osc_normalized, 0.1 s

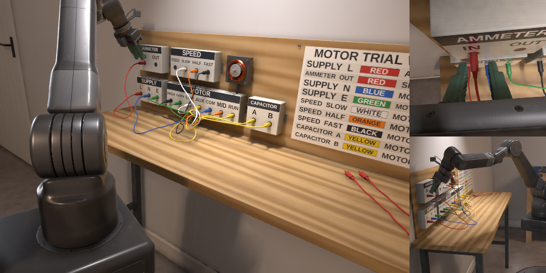R 469 654 1074, 54 18 -82, 31 -95 0, 26. Base. Camera -32 -545 1187, 55 76 -34, 82 -57 5

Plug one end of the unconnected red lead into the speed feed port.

[0.015, -0.142, 0.011, -0.008, -0.007, 0.029, 0.57, 0.000, 0.000, 0.000]
